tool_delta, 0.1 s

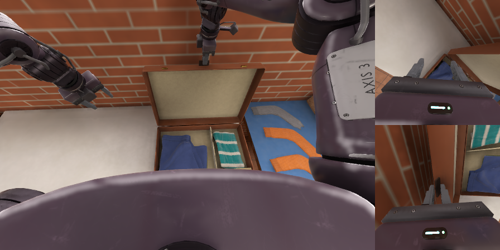R 82 369 555, 0 98 19, 4 19 -98, 15. L -351 399 335, 0 96 27, 75 -18 64, 69. Base. Camera 848, 0 88 48, 100 0 0

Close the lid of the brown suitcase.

R500500505500500500500 L500500500 B500500500
